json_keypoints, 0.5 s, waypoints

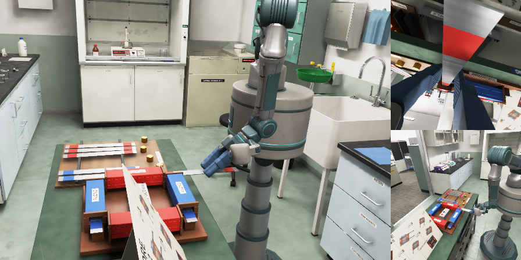R 226 411 945, 68 29 -67, -39 92 1, 29. Base. Camera 172 1477 1492, 9 -93 -35, -99 -12 6
{"arm": {"points": [143.8, 375.9, 1025.5, 235.1, 388.3, 944.8, 216.1, 433.6, 945.2]}, "base": [0.0, 0.0, 0.000]}

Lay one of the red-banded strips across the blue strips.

{"arm": {"points": [193.4, 395.3, 1022.4, 280.6, 421.6, 943.6, 272.8, 440.0, 943.7]}}
